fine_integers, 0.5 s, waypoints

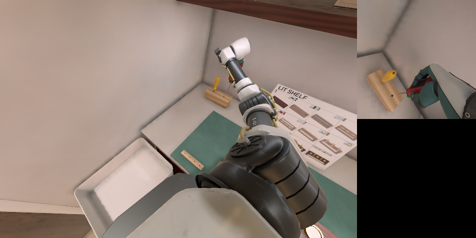R 414 -748 248, -10 -7 -99, 53 -85 1, 24, tips 13 27 123, 21 56 122, 2 76 126, -13 73 122, -30 69 110. Base. Head -38 52. Camera 54 -55 711, 48 -37 -79, -61 -79 0
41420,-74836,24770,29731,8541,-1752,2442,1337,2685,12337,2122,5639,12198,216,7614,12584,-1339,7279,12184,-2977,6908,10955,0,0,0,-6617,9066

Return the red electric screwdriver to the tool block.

41455,-75117,23770,29671,8521,-1845,930,1336,6385,10537,2122,5439,12098,461,5748,11990,-1200,6547,12037,-2677,6708,10855,47,-20,13,-6601,9069
